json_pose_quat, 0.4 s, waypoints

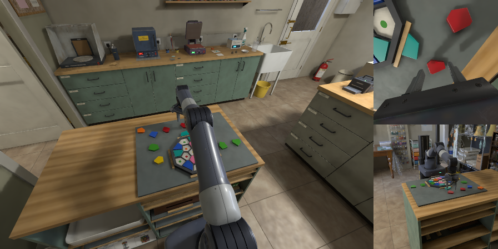R 729 -63 910, 0 0 -100, 72 70 0, 60. Base. Camera 22 129 1532, 71 -22 -66, -29 -96 0
{"arm": {"position": [0.729, -0.063, 0.910], "rotation": [0.001, -0.391, -0.921, 0.001], "gripper": 0.060}, "base": [0.000, 0.000, 0.000]}

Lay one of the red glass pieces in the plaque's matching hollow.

{"arm": {"position": [0.730, -0.063, 0.882], "rotation": [0.001, -0.395, -0.919, -0.004]}}
